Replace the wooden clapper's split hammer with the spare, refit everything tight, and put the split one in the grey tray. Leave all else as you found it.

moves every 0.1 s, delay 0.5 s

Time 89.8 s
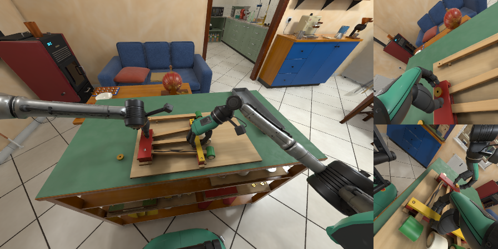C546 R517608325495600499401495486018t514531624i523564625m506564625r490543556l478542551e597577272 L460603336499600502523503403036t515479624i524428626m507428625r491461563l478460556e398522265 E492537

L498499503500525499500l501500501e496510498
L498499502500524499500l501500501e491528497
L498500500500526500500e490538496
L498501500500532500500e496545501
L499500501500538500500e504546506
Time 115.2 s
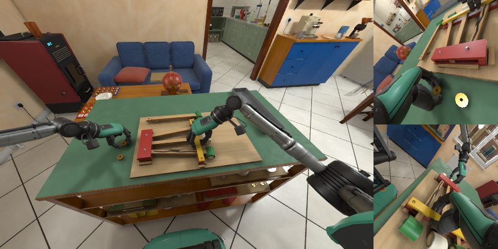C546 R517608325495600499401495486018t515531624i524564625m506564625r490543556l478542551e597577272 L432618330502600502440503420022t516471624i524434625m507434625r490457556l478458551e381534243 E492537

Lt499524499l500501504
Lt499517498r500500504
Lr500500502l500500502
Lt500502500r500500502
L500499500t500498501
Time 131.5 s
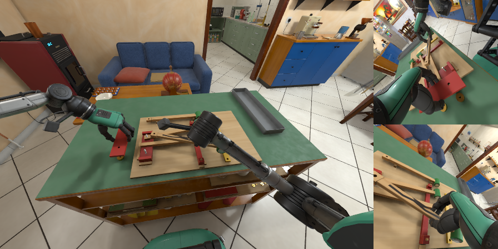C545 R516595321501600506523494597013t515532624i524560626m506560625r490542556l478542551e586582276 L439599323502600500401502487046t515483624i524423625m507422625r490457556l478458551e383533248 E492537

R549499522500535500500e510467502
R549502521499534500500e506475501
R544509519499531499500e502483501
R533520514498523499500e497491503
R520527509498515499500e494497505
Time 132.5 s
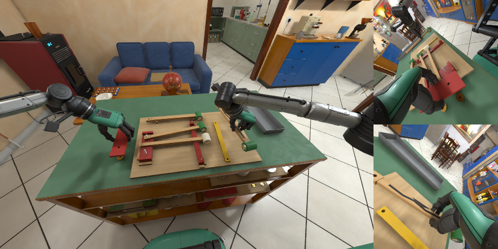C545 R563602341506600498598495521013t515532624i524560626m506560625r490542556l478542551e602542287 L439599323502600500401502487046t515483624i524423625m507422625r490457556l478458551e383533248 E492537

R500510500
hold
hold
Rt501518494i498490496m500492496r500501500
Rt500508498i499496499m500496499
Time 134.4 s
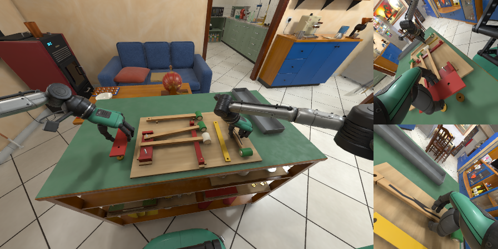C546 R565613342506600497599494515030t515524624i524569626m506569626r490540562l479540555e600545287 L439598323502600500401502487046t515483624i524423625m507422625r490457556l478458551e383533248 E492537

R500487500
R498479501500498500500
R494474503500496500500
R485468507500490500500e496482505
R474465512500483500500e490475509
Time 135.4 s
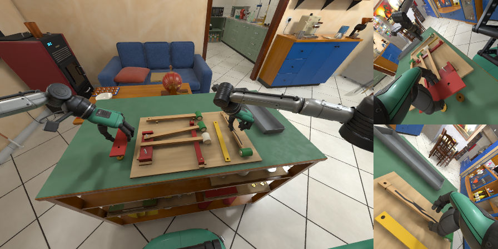C546 R557596346507600498594494533030t515524624i524570626m506569626r490540566l478539559e599538289 L439599323502600500401502487046t515483624i524423625m507422625r490457556l478458551e383533248 E492537

R451499523501466501500
R450499523501466501500
R450500523501466501500
R451503523501467501500
R453507522500468502500
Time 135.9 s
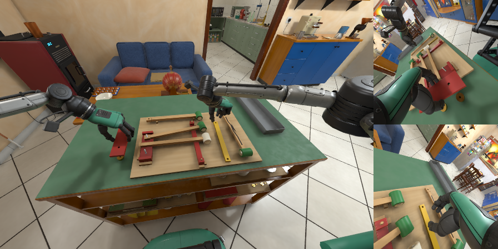C546 R534595356508600501563494577030t515524624i524570626m506569626r490540566l478539559e588534295 L439599323502600500401502487046t515483624i523423625m507423625r490457556l478458551e383533248 E492537

R461515518500473503500
R471523514501479503500
R482524509501487503500
R490520505500492503500
R496512502
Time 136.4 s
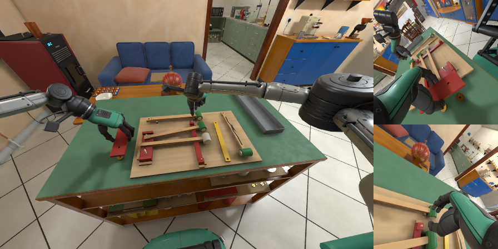C546 R508596369505600505509495600030t515524624i524570626m506569626r490540566l478539559e577536299 L439599323502600500401502487046t516483624i523422625m506423625r490457556l478458551e383533248 E492537

Lt500487498
R500501500
hold
hold
R501504500
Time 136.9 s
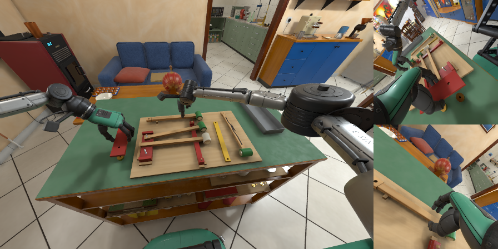C546 R499606373500600505486495599030t515524624i524570626m506569626r490540566l478539559e572542300 L439599323502600500401502487046t516483624i523422625m506423625r490457556l478458551e383533248 E492537

R501509500e499501500
R501512500e498502500
R500511500 Lt499487498
R500508500
R500503500
hold
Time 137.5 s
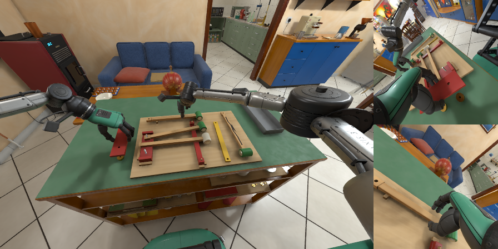C546 R499608374500600505486495599030t515524624i524570626m506569626r490540566l478539559e572543300 L439599323502600500401502487046t516483624i523423625m506423625r490457556l478458551e383533248 E492537

hold
Rt500505500i500494500m500495500
Ri500493500m500494500
Rt500505500i500493500m500494500
Rt500504500i500493499m500494499
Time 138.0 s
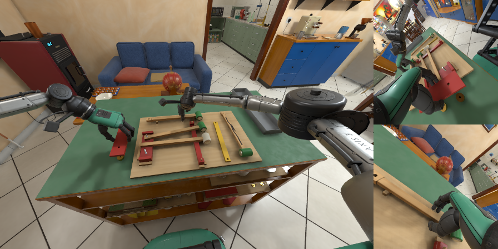C546 R499612374500600505486495599030t515524624i524570626m506569626r490540566l478539559e572544300 L439599323502600500401502487046t514483624i523423625m506422625r490457556l478458551e383533248 E492537

Rt500504500i500493499m500494499
Rt500502500i500498500m500494500
Rt500504499i500498500m500499500
Rt501513496i499495498m500496497r500500498l501500499
Rt502520493i498490496m500493495r500500497l501500497
Rt502522492i498489496m500491495r500500497
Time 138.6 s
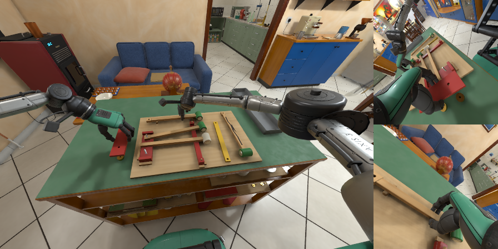C546 R499612374500600505486495599016t515530625i524560626m506561625r490540566l478539559e572544300 L439599323502600500401502487046t514483624i523423625m506422625r490457556l478458551e383533248 E492537

Ri498488496m499490496r500500497l501500497
Rm499490496r500500497
Rr500500497l500500498
Rr500500497l500500498
hold
Rr500501497l500501498
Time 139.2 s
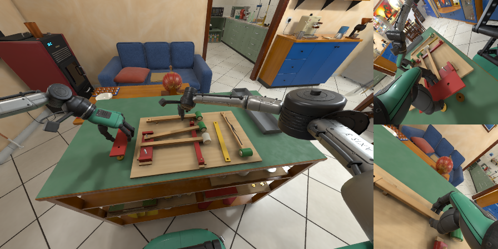C546 R499612374500600505486495599013t515532624i524559626m506560625r490540562l479539556e572544300 L439599323502600500401502487046t514483624i523423625m506422625r490457556l478458551e383533248 E492537

R500498500
R500495500
R500491500r500501499l500501499
R500487500
R500485500
R500485500r499501499l500501499
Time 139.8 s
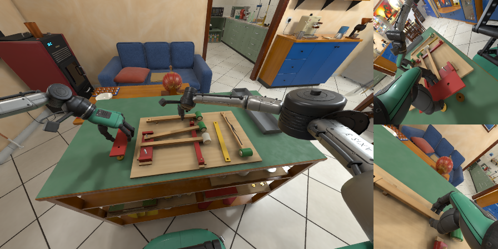C546 R499612374500600505486495599013t515532624i524559626m506560625r490540558l479540553e572544300 L439599323502600500401502487046t514483624i523423625m506422625r490457556l478458551e383533248 E492537

R500489499
R500494499 Lt502487499
hold
hold
hold
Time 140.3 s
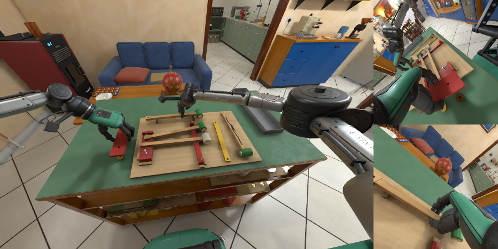C546 R499606374500600505486495599013t515532624i524559626m506560625r490542557l478541551e573542300 L439599323502600500401502487046t514483624i523423625m506422625r490457556l478458551e383533248 E492537

R501491494500501500500
R502482486
R504477473500502500500e518486496
R506479460500503500500e521486495 Lt500487498
R507486451500504500500e523491493
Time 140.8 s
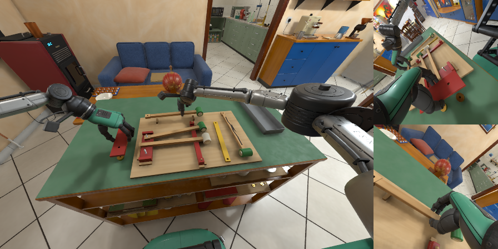C546 R499604374500600505486495599013t515532624i524559626m506560625r490542556l478542551e573541300 L439599323502600500401502487046t515483625i523423625m506423625r490457556l478458551e383533248 E492537

R507495447500504500500e521496493
R507499446499504500500e518498493
R507501446499504500500e514500494
R507501446499504499500e511500495
R507503447499504499500e508502496
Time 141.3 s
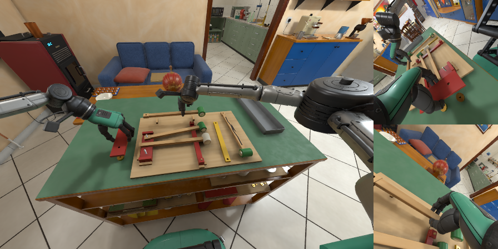C546 R501596361500600506490494599013t515532624i524559626m506560625r490542556l478542551e582536298 L439599323502600500401502487046t515483625i523423625m506423625r490457556l478458551e383533248 E492537

R507508453499504499500e503505498
R506515460499503500500e500507499
R503518473499502500500e499509500
R502515484
R501508492499501499500
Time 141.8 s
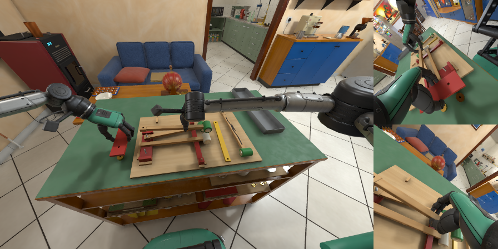C546 R504595333500600506497494600013t515532624i524559626m506560625r490542556l478542551e590535294 L439598323502600499401502487046t515483625i523423625m506422625r490457556l478458551e383533247 E492537

R500503497
hold
hold
R500504500
R500508500
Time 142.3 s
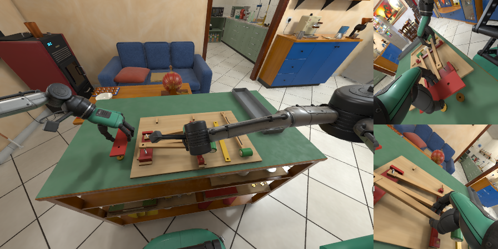C546 R507602317500600506501494600013t515532624i524559626m506560625r490542556l478542551e590539294 L439599323502600500401502487046t515483625i523423625m506422625r490457556l478458551e383533248 E492537

R500511499
R500511500
R500510500
R500510500
R500510500
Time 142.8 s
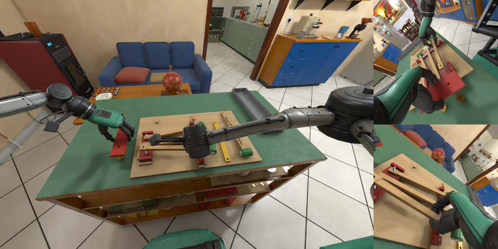C546 R506604317501600505502495600013t515532624i524559626m506560625r490542556l478542551e590540294 L439599323502600500401502487046t515483625i523423625m506422625r490457556l478458551e383533248 E492537

R501509500
R500505499500500501500
Rt503520493i497487495r500501500
hold
hold
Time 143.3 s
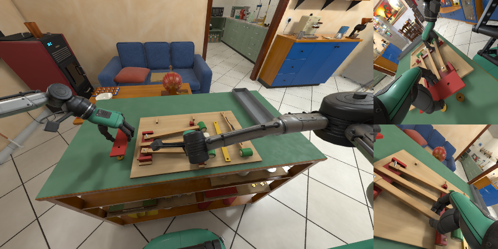C546 R506610317501600505502495600013t515532624i524559626m506560625r490542556l478542551e589543294 L439599323502600500401502487046t515483625i523423625m506422625r490457556l478458551e383533248 E492537

Rt501510497i499494498m500495498
R501500500t501500500i501500500m500500501r500499500
Rt500499500i501501500m500501500
Rt500499500i500502500m500502500 Lt499487498i500506500
Rt500499500i500502500m500502499
Rt500498500i500503500m500503500
R500500500t500492500i500509500m500508500r500500503l500499503
Rm500508500r500499503
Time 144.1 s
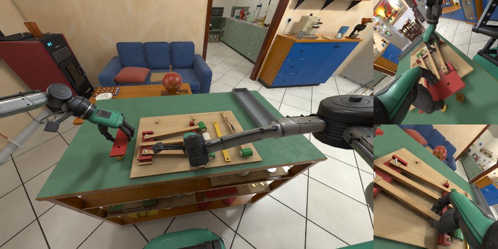C546 R507611317500600505502495600015t516530624i524560626m506561626r490542556l478542551e589544294 L439599323502600500401502487046t515483625i523423625m506422625r490457556l478458551e383533248 E492537

Rt500496500r500499507l501498506
Rl501499503
Rl501498503 Lt502487498
Rr500500502l501499503
Rr500500502
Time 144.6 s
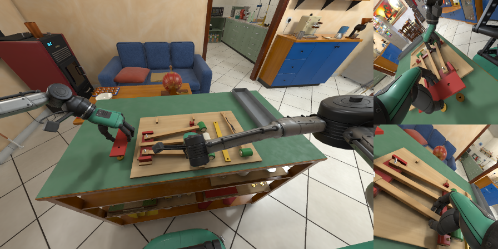C546 R507612317500600505502495600027t515525624i524567626m506567625r490542558l478541552e589544294 L439599323502600500401502487046t514483625i523423626m506422625r490457556l478458551e383533248 E492537

Rr500500502
R500496500l500500501
R500489500
R502481501500498500500e505488499
R505476502500493500500e513483495
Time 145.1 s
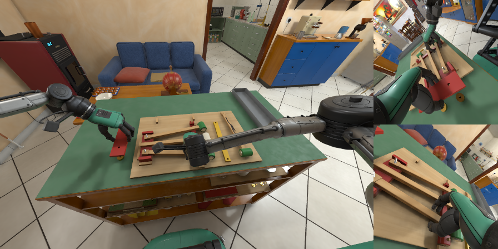C546 R507612317500600505502495600033t515523624i524571626m506571625r490541564l479539558e589544294 L439599323502600500401502487046t515483625i523422626m506422625r490457556l478458551e383533248 E492537

R513473507500483499500
R522471512500471499500
R528476515500464500500 L503499500
R529487515500463501500e545486457 L508500501
R527497515500464501500e532489464 L511502501
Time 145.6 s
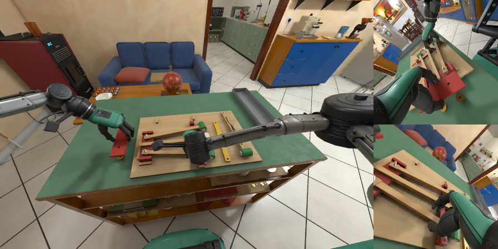C546 R507606318500600505499495600033t515523624i524571626m506571625r490541566l479539559e592540293 L439599323502600500401502487046t515483625i523422626m506422625r490457556l478458551e383533248 E492537

R525500515500465500500 L512503501
R524500514500468500500 L515503502501500500500
R523499514500470501500 L519502503
R523500513499471501500 L522503503
R523501514500470500500 L522504503
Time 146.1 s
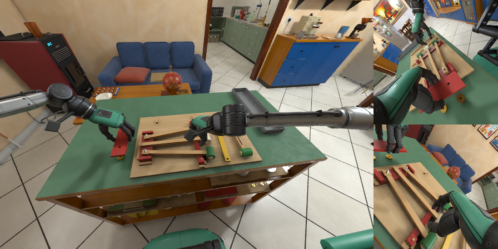C545 R519596324498600504447495585033t515523624i524571626m506571625r490541566l479539559e614532275 L441599323502600500401502487046t515483625i523422626m506422625r490457556l478458551e383533249 E492537

R524506515500467500500e495512507 L523504503501500501500e507497511
R525510515500464500500e490516514 L523503503e508496512
R522518512499468501500 L520502503e508498511
R517526510499474501500 L516503502e506500508
R511527507500482500500 L509501501
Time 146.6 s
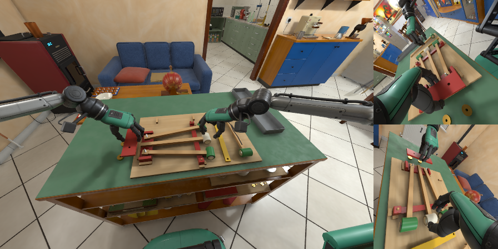C546 R531596331496600502410495543033t515523624i524571626m506571625r490541566l479539559e618532269 L451601324502600500401502487046t515483625i523422626m506422625r490457556l478458551e386534254 E492537

R507521504500489499500
R504511502500494499500
hold
R500501499
hold
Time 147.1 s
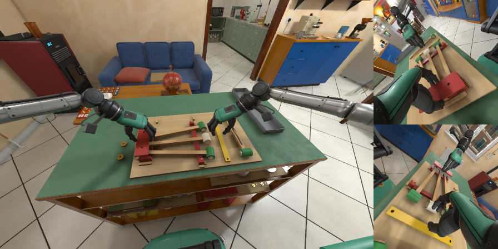C546 R542605337495600499401495491033t515523624i524571626m506571625r490541566l479539559e612539277 L461603325501600501401501487046t515483625i523422626m506422625r490457556l478458551e390533259 E492537

hold
hold
R505500501501506500500 L500503500499500499500
R510501501501511500500 L500506500498499499500
R508505500500509501500 L500508499
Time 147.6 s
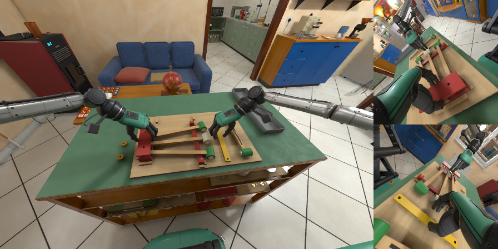C546 R543609338495600498402495483033t515523624i524571626m506571625r490541566l479539559e611541279 L461602325501600501401501487046t515483625i523422626m506422625r490457556l478458551e390533259 E492537

R504510500500504501500 L500509500
R501512500 L500509500
R500511500 L500508500
R500507500
L500501500
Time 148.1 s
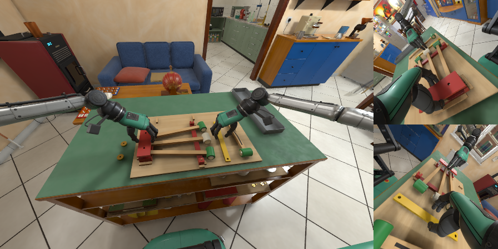C546 R546610338495600499400495494033t515523624i524571626m506571625r490541566l479539559e613541276 L461605325502600499401502486046t515483625i523422626m506422625r490457556l478458551e390534259 E492537

Rt499500500
hold
Rt499502500i500496499m500497500 L500500500499500500500t501490498i499505499m500504499
Rt499508500i500490499m500492500 Lt500497500i500502500m500501500
Rt499511500i500489500m500488500 Lt500501500i500499500m500499500
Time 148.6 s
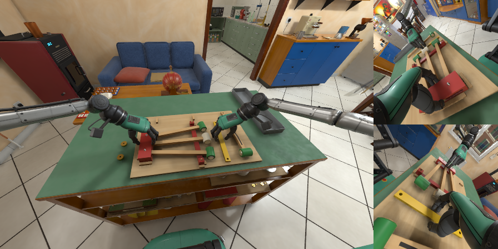C546 R547614339495600500400495495033t516523624i524571626m506571625r490541566l479539559e613542276 L461608326502600499401502486046t515483625i523422626m506422625r490457556l478458551e391536260 E492537

Rt499511500i500496500m500495500 Lt500501500
Rt499507499i500496500m500495500 Lt500501500i500498500m500498500
Rt500505498m500498499 Lt500502500i500497500m500497500
Rt500510497i499495499m500496498r500500499l500501499 Lt500506500i500494500m500494500r500501501l500501501
Rt500516496i499495498m500495498r500500497l501500497 Lt500507500i500494500m500491500r500502504
Rt500517496i499495498m500495498l501500497 Lm500491500l501502505
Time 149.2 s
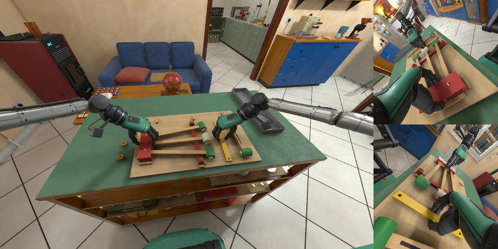C545 R547614339495600500400495495020t516526626i524561626m506561626r490541566l479539559e613542276 L461608326502600499401502486049t515485625i523421626m506421625r490457556l478458551e391536260 E492537

Rt501517496r500500497l501501497 Li500499500m500495500r500501507l501501504
Rr500500497l501500497 Lm500501500l501502504
Rl500500498 Lm500504500r500500504l501502503
Rt500517496r500500497l500500498 L500499500r500500502l500501502
L500493500r500500502l500500502
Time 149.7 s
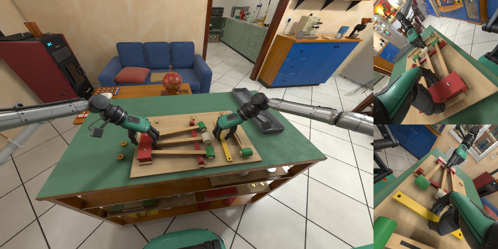C546 R547614339495600500400495495018t516526625i524559625m506559625r490541563l479539557e613542276 L461608325502600499401502486063t514492625i523415626m506412625r490459559l478460553e391536260 E492537

Rr500501497l500501498 L499485500500499500500t500499500
L494479498500495500500
R498502499 L487478495500489500500l500499501e487486482
R498499499i499495498r500501498l500501499 L474481488500478500500e478484465
R498495499 L462487482500468500500e472489449
